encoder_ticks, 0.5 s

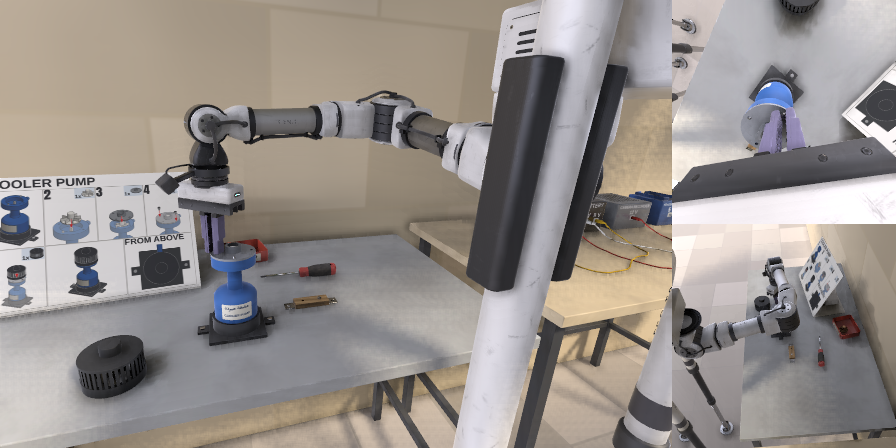R joints 3 98 -91 100 -82 87 138, 589 378 181, 0 0 -100, 66 75 0, 8. Torso joints 687. Base. Camera -93 407 441, 88 -36 -31, -36 -93 4
2083,3166,1007,3189,1114,3037,3617,8,687,0,0,2048

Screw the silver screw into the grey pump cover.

2082,3179,996,3186,1127,3025,3877,23,687,0,0,2048
